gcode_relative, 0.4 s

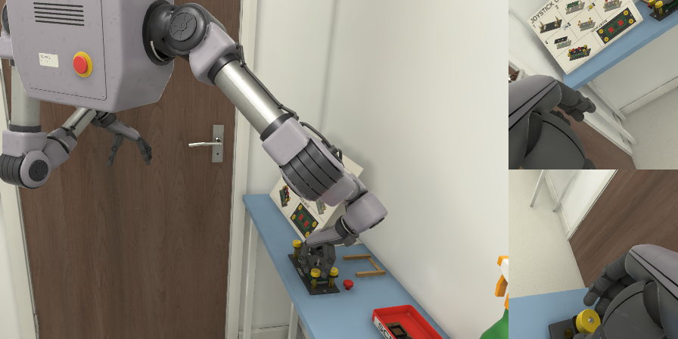R 251 -468 864, 0 0 -100, 13 99 0, 30, tips 15 24 125, 22 69 125, 5 69 125, -11 40 66, -27 38 59. L 320 190 1019, 0 0 -100, -70 72 0, 96, tips 15 12 123, 26 -105 124, 5 -106 125, -16 -106 122, -40 -102 103. Base. Camera -721 -684 1484, 87 37 -34, 41 -91 6

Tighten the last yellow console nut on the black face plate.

T1 G91 G1 X0.1 Y0.8 Z-0.1 A0.0 B0.0 C-0.5 S15.8
T1 M100 (thumb) 0.0 8.1 0.0
T1 M100 (index) -1.2 -7.8 0.9
T1 M100 (middle) 0.0 -8.2 0.8
